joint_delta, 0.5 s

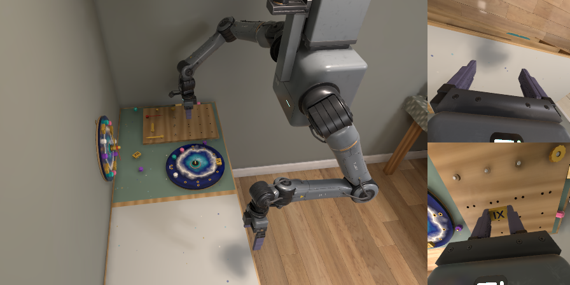R joints 59 64 -96 82 -54 -9 -73, 409 -467 88, 0 0 -100, -1 -100 0, 37. L joints -37 10 6 134 11 -93 -6, 246 348 171, 9 18 -98, -8 98 18, 94. Torso joints 776. Base. Camera 499 887 1233, -12 -69 -71, -99 15 3

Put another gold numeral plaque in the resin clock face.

R498417529622427394680490
